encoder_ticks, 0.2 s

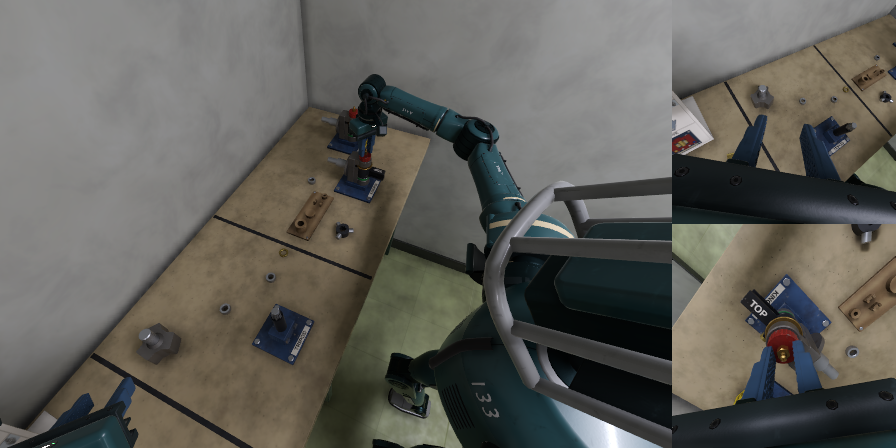R joints 92 77 -83 65 -93 98 -153, 424 -610 169, 0 0 -100, 64 77 0, 22. L joints 104 50 -77 82 -73 71 -15, 587 202 366, 46 -54 -71, -76 -64 -1, 40. Torso joints 436. Base. Camera 287 171 819, 17 -58 -80, -96 -29 0
3091,2928,1105,2791,986,3162,311,22,3227,2615,1177,2985,1217,2856,1883,40,436,0,0,2048

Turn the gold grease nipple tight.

3090,2928,1106,2791,986,3162,276,22,3227,2615,1177,2985,1217,2856,1883,40,436,0,0,2048
